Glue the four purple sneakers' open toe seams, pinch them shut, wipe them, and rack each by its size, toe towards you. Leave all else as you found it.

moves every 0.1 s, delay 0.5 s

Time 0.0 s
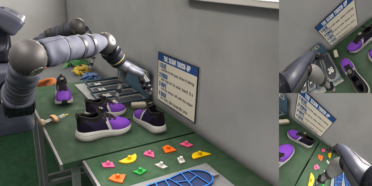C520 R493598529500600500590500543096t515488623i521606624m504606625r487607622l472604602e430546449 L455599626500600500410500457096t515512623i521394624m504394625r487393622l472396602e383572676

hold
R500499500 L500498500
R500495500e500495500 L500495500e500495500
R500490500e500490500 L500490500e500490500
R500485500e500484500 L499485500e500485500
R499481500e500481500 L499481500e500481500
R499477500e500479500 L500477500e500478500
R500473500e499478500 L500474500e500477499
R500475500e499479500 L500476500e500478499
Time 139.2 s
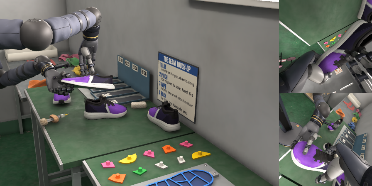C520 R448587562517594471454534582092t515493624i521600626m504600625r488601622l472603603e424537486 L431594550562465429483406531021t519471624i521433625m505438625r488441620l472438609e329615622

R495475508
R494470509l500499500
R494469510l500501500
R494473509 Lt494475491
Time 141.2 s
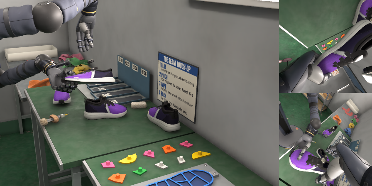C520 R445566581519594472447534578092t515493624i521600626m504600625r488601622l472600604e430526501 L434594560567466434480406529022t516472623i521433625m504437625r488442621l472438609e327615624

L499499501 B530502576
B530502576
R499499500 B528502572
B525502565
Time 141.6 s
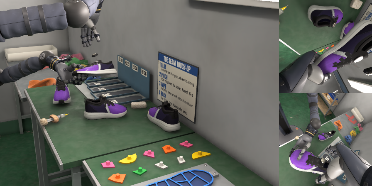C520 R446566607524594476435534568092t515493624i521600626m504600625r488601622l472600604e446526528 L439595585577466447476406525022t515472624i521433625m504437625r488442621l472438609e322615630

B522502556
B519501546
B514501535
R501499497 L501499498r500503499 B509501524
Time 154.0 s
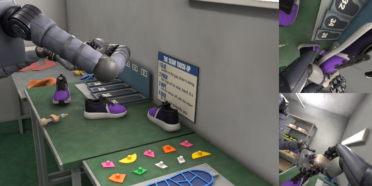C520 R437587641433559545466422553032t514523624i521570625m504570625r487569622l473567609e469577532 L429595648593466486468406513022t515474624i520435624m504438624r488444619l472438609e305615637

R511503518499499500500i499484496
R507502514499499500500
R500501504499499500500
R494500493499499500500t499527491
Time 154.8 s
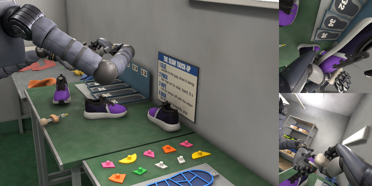C520 R441587647431559541465422553032t517524624i521571625m504570625r488568622l473567609e467582540 L430595649593466487467406513022t515473624i521435624m504438625r488444620l472438609e305615637

R497501497e496507501
R502502508499498501500 Lt497473490r500501500
R507503516
R510504520499499501500
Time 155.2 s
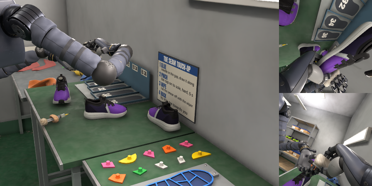C520 R437587641430559540464423552032t515524624i521571625m504570625r488569622l473567609e467582536 L429595648593466486468406513022t515473624i520435624m504438625r488444619l472438609e304615637

R509504518499498501500
R506503514
R500501504499499500500
R494500493
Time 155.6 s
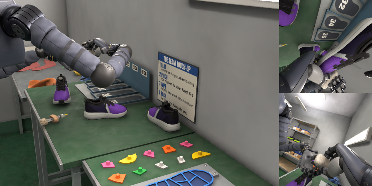C520 R437587641429559538464422552032t516524624i521571625m504570625r488569621l473567609e466583535 L429595648593466486468406513022t515473624i521435624m504438625r487444620l472438609e305615637

R490499484500499500500
R488499481500498500500
R491500487
hold
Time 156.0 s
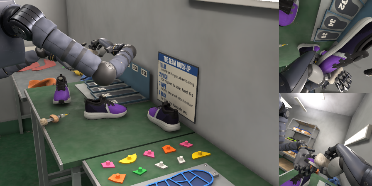C520 R441588648427558536464423552032t517524624i521571625m504570625r488569622l473567609e466585544 L430595649593466487467406513021t515472624i521435624m504438625r487444620l472438609e305615637

R498502499
R498502499
R498501498
R495500493e502495494
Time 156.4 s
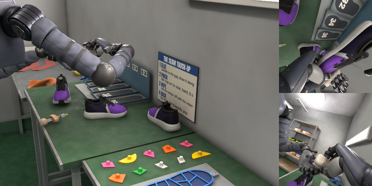C520 R438587642427558535463423551032t515524624i521571625m504570625r488570622l473567609e466584540 L429595648593466486467406513021t515473624i520435624m504438625r487444619l472438609e305615637

R494500490498499501500
R497502497498498501500
R503503507t504526492i500485496m500489496r500495499
R507504516499498500500
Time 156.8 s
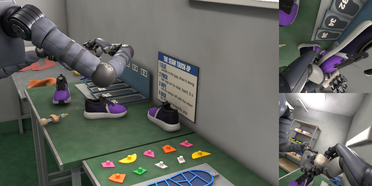C520 R437587641427558535463423551032t514524624i521571625m504570625r488570622l473567609e466584539 L429595648593466486468406513021t515473624i520435624m504438625r487444619l472438609e305615637

R508504521
R508504519499499500500
R506503514499499500500
R500502503499499500500t499527492m500491497
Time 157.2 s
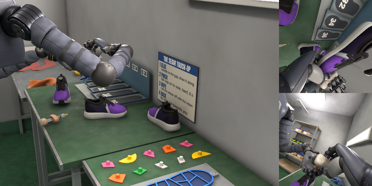C520 R437586640426558534463423551032t514524624i521571625m504571625r488570622l473567609e466583537 L429595648593466486468406513021t515473624i520435624m504438625r487444619l472438609e305615637

R495500492499499500500
R491500484499499500500
R489499480500498500500e502497481
R489499481500498501500
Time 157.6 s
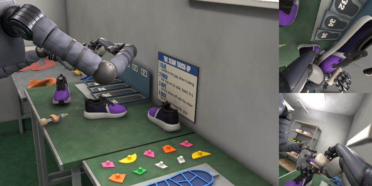C520 R440587647425558532462423551032t518524624i521571625m503569625r488568621l473567609e466584546 L430595649593466487468406513021t515472624i521434624m504438625r487444620l472438609e305615637

R492500486499498501500
R497501497
R502503507498498501500
R505504516
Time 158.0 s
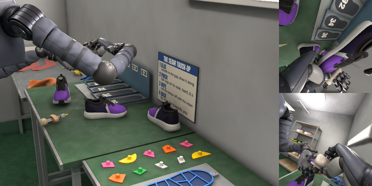C520 R439587645425558531461423551032t515523624i521571625m503570625r488569621l473567609e466584545 L429595648593466486467406513021t515473624i520434624m504438625r487444619l472438609e305615637

R507505521499498500500
R507505520499498500500 Lt496475491m500509496
R505504514
R499502503499499500500
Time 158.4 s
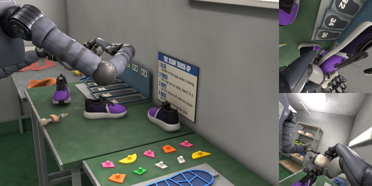C520 R437586640424558529461423550032t514524624i521571625m503570625r488570621l473567609e467583540 L429595648593466486468406513021t515472624i520434624m504438625r487444619l472438609e305615637

R495500492499499500500
R492499484
R490499479499499500500e502497479
R490499480499498500500e502496481
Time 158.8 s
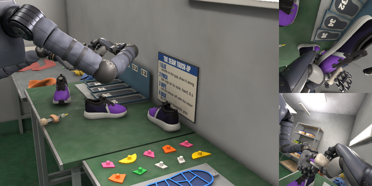C520 R440588648422557526460423550032t517524624i521571625m503570625r488569621l473567609e466584550 L430595649593466487468406513021t515472624i520434624m504438625r487444620l472438609e305615637

R493499484499498501500e502497486
R499499492
R504497499499499500500
R508490503498501497500
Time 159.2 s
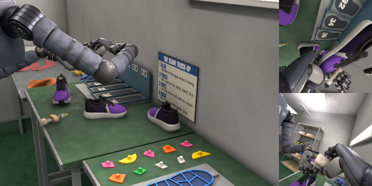C520 R439587644422558526460423550032t515524624i521571625m503570625r488569621l473567609e466584549 L429595648593466486467406513021t515473624i520434624m504438624r487444619l472438609e305615637

R509483505498504493500
R505473505497507487500
R500468505496509482500
R497471504496509483500
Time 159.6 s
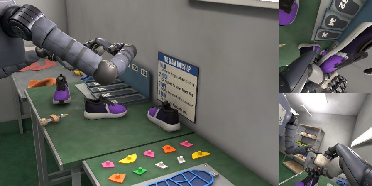C520 R438586639422557524459423550032t514524624i521571625m503570625r488570622l473567609e467583543 L430595648593466486467406513021t515473624i520434624m504438624r487444619l472438609e305615637

R497479503497507488500
R499489502499504494500
hold
hold
